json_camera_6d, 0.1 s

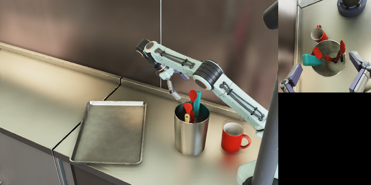R 155 -13 1187, 68 67 31, -37 67 -64, 88. Camera 975, -4 -81 -58
{"arm": {"position": [0.155, -0.013, 1.187], "rotation": [0.630, -0.319, -0.709, -0.375, 0.675, -0.636], "gripper": 0.088}}

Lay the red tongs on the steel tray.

{"arm": {"position": [0.148, -0.006, 1.188], "rotation": [0.623, -0.351, -0.699, -0.348, 0.676, -0.649], "gripper": 0.088}}
